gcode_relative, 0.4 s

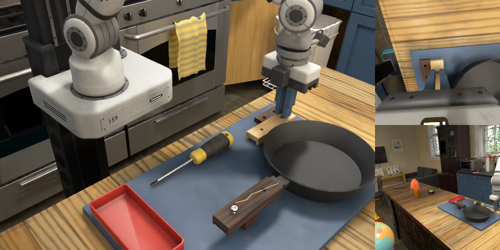R 563 147 52, 1 -1 -100, 100 -8 1, 10. Camera 896 -503 508, -57 59 -58, 72 70 0

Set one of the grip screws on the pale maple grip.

G91 G1 X0.3 Y-0.1 Z-3.2 A0.0 B0.0 C0.0 S6.4
